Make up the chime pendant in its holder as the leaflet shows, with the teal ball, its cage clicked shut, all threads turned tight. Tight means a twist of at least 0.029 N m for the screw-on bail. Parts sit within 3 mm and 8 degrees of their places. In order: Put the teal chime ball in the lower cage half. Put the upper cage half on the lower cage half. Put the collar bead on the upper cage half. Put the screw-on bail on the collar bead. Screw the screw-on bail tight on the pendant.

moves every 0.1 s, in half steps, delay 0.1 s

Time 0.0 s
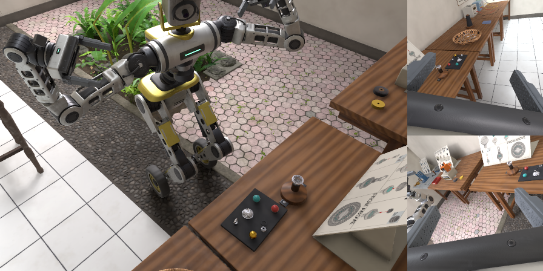C546 R428614430597525498489536407110e375670450 L538616511462519410420542543110e591670561

hold
R500494500 L500494500
R500480500e500480500 L500480500e500480500
R500464500e500464500 L500464500e500464500
R500452500e498452501 L500452500e500452500
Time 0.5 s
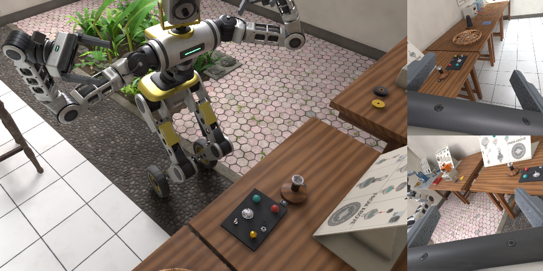C546 R428611430597524498489536407110e375668451 L538613511462519410420542543110e591668561

R500452500e497452503 L500452500e500452500
R500454500e498454501 L500454500e500452500
R500462500e500462500 L500462500e500462500
R500476500e505478497 L500476500e498478501
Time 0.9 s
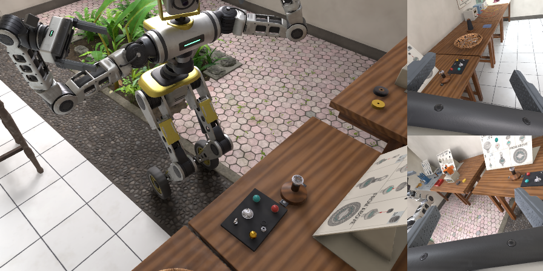C546 R428601430597525498489536407110e375658451 L538603511462520410420542543110e591658561

R500492500
hold
hold
hold
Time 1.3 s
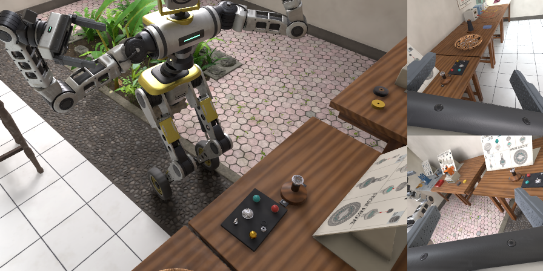C546 R429600430597525498489536407110e376656450 L538601511462519410420542543110e591655561

hold
L500500500 B503500500
B513500500
B527500500
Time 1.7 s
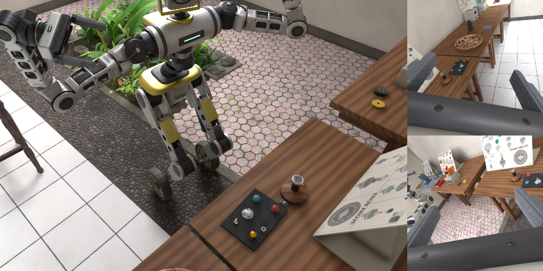C546 R429599430597524498489535407110e376656450 L538601511462519410420542543110e591655561

B541500500
B552500500
B559500500
B562500500
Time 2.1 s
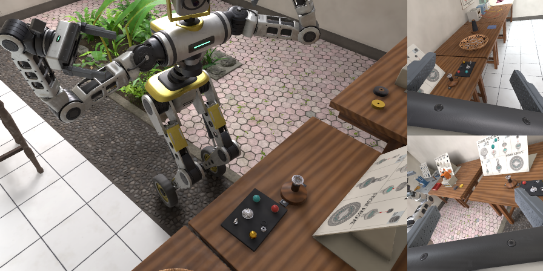C546 R440599415597525498489536407110e385655438 L549601496462519410420542543110e600655548

B560500500
B555500500
B547500500
B536500500
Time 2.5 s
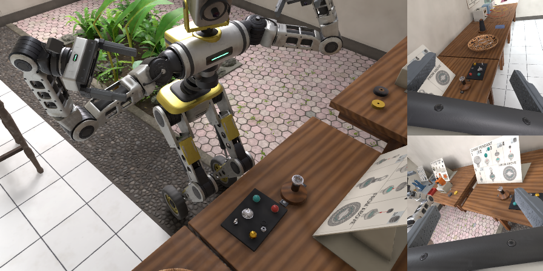C546 R455600395597525498489536407110e401656417 L565601476462519410420542543110e616655528

B523500500
hold
hold
hold
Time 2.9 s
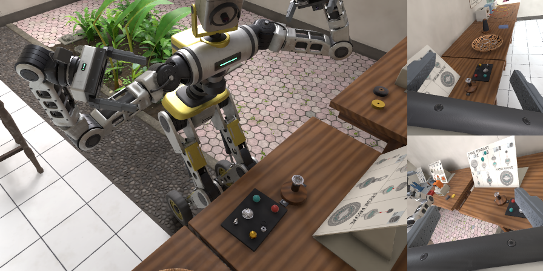C546 R460600388597525498489536407110e407655408 L570601469462520410420541543110e622655519

hold
hold
hold
hold
hold
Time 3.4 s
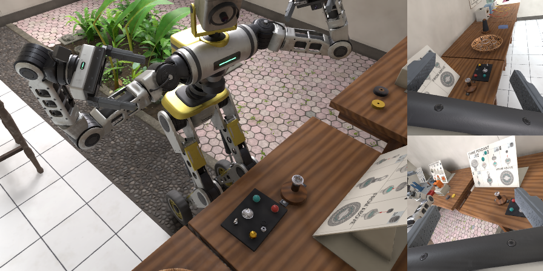C546 R460599389597525498489536407110e407655409 L569601470462519410420542543110e622655519

R505504495502502501500
R511508489503504503500
R520514482505504505500
R527522476508506506500e507504494
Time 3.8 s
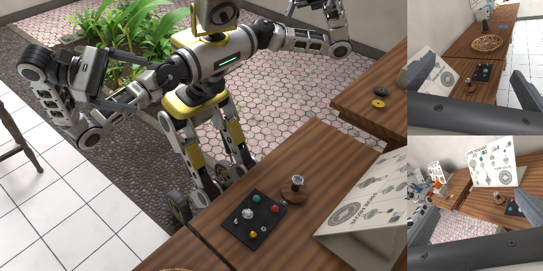C546 R462601387596526497487537408110e407656409 L569601470462519410420542543110e622655519

R533528470511510509500e510506491
R541534466511512511500e513506488
R546540463512512513500e513506488
R551548459512514515500e512508491
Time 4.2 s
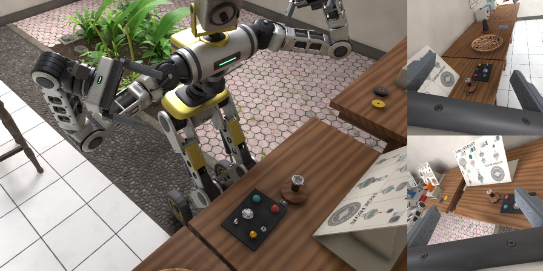C546 R469607380594534493478543412110e409656407 L569601470462519410420542543110e622655519

R557554460510516516500e512506491
R562560460511516518500e515506488
R564566462509516518500e517508487
R565572464508514521500e517508487
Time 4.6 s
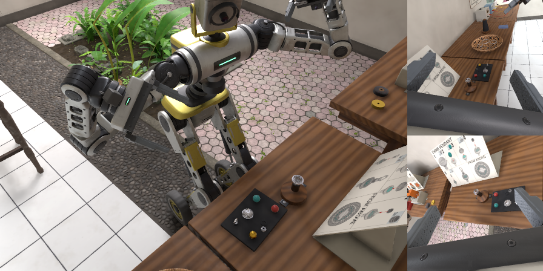C546 R482619372588546486463546420110e411658405 L569601470462519410420542543110e622655519

R566576470506514521500e522506484
R570578475501514520500e519506487
R569578481499512521500e519506487
R567578488498510521500e524504483
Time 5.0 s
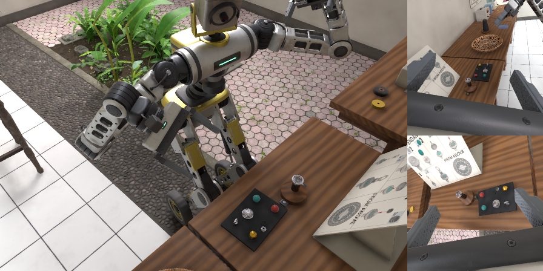C546 R496636365578560479448542425110e415659402 L569601470462519410420542543110e622655519

R566578492493510521500e521506486
R566576499491508519500e521504486
R562574506490504517500e523502485
R558570513490500515500e522502488
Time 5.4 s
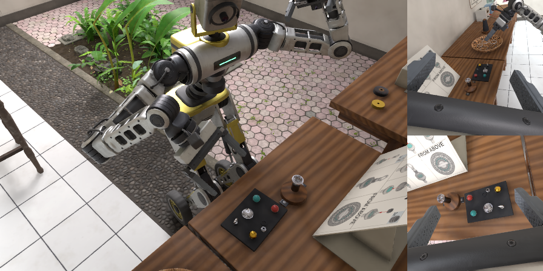C546 R510652364566569472438530427110e421660399 L569601470462519410420542543110e622655519

R554566516487498514500e518498489
R549560522487498512500e518496489
R546558525486496510500e518498489
R541552528488494508500e516498491
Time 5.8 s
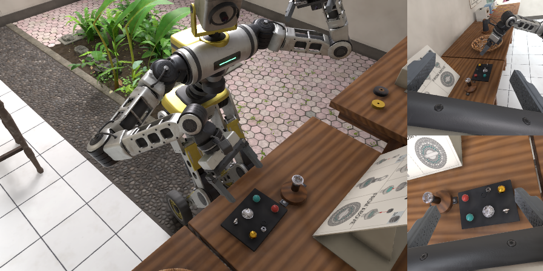C546 R522666368559573466437516424110e425660396 L569601470462519410420542543110e622655519

R535546528488492508500e516496491
R531540529489492505500e512494492
R526536528491492505500e511494493
R522532527491492505500e515496494
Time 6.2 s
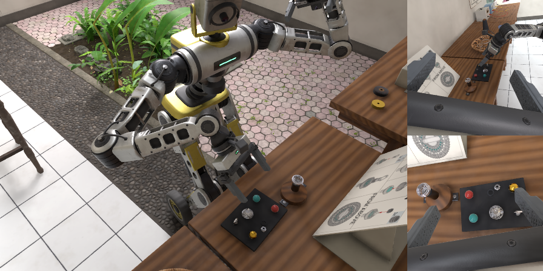C546 R529676374558573463440507420110e429659394 L569601470462519410420542543110e622655519

R518526522493494504500e513500494
R513522519494494502500e510498497
R510516514496496501500e503496497
R505510511498498501500e501496498
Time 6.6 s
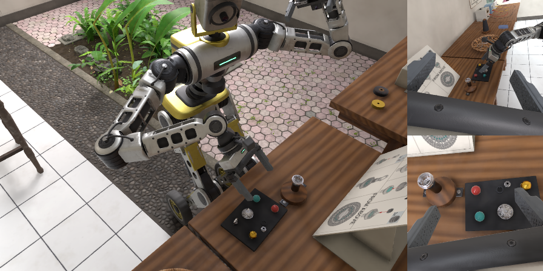C546 R533681378558572461444501417110e431658393 L569601470462519410420542543110e622655519

R504504507498498501500
hold
hold
R499518498502500499470
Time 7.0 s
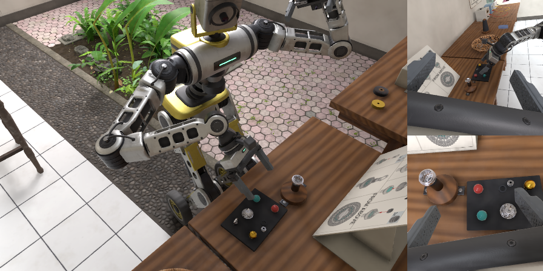C546 R534682380558572461445500417110e432658392 L569601470462519410420542543110e622655519

R499536498502500499460
R498552499500500500460
R498558501500500500460
R498556501500500500465
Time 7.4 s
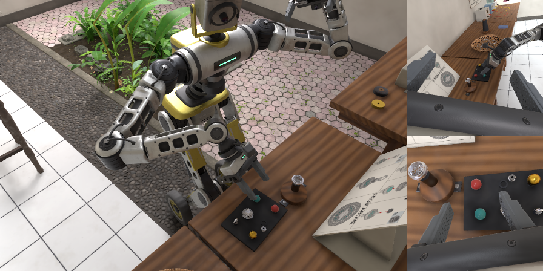C546 R533690379558572462445500417054e431660393 L569601470462519410420542543110e622655519

R500546500
R500538500
R501530502
R500518500
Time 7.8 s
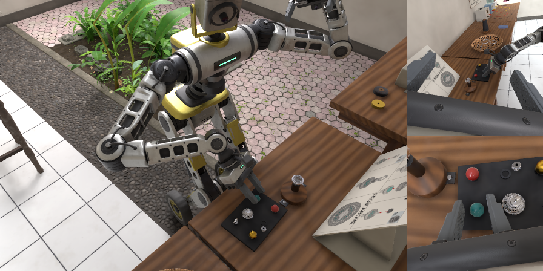C546 R533700379558572462445500417033e430664395 L569601470462519410420542543110e622655519

R500506500
hold
hold
R500500500500500500483
hold
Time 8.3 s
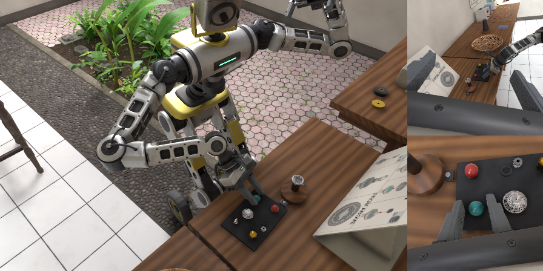C546 R533701379558572462445500417033e430665395 L569601470462519410420542543110e622655519

hold
hold
R500500500500500500495
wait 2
R500480500
R502458499
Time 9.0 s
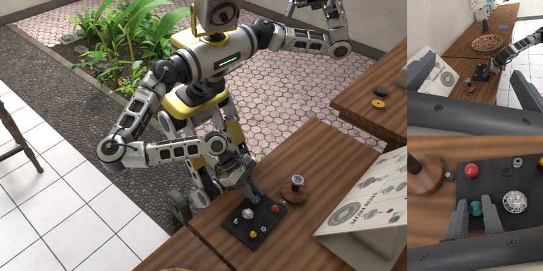C546 R533701379558572462445500417020e430665395 L569601470462519410420542543110e622655519

R507436504499496498500
R517422510498492499500
R537418523498490499500e542476478
R557426534499488496500
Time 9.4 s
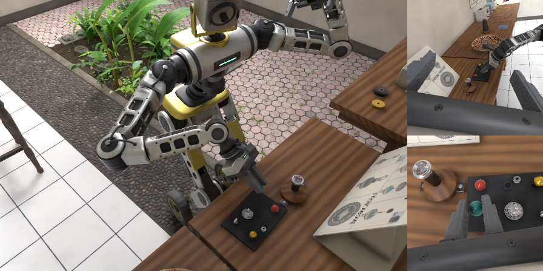C546 R536687381560571463448500415020e431661393 L569601470462519410420542543110e622655519

R569450539499486496500
R568474537499486496500
R554492531497488497500
R537502521497492497500
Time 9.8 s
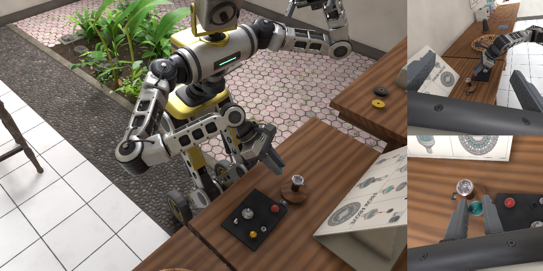C546 R550677389565569469456500410020e446660388 L569601470462519410420542543110e622655519

R517504510499496498500
hold
R500500500
hold
R504500499
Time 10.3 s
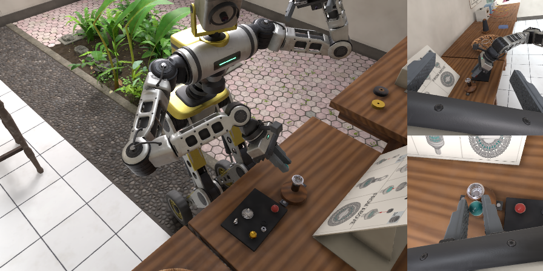C546 R553678391567568470459500409020e450661388 L569601470462519410420542543110e622655519

R519504493
R535510484
R544518480
R542524480
